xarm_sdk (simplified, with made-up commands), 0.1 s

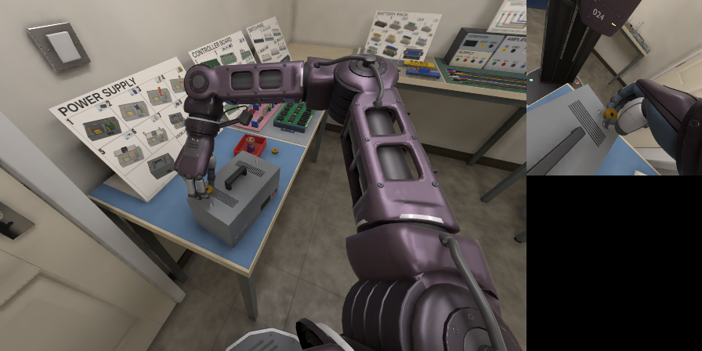R 422 -83 153, 1 0 -100, -68 73 0, 16, tips 13 25 104, 20 53 105, 5 54 105, -8 34 48, -18 34 44. Base. Head -31 46. Camera 121 -43 481, 60 -36 -72, -51 -86 0
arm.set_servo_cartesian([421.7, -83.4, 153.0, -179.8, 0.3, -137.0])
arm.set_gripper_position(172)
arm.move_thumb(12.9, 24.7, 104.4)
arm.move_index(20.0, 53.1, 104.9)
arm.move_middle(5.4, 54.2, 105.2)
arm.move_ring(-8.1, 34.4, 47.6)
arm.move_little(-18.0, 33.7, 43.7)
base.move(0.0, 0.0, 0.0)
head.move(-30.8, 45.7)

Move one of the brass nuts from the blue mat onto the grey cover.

arm.set_servo_cartesian([408.2, -79.2, 155.6, -180.3, 0.0, -130.0])
arm.set_gripper_position(12)
arm.move_thumb(14.2, 42.1, 99.0)
arm.move_index(18.5, 44.3, 102.1)
arm.move_middle(5.2, 45.6, 101.5)
arm.move_ring(-8.2, 34.1, 48.1)
arm.move_little(-17.7, 33.7, 43.7)
base.move(-0.1, 0.1, 0.0)
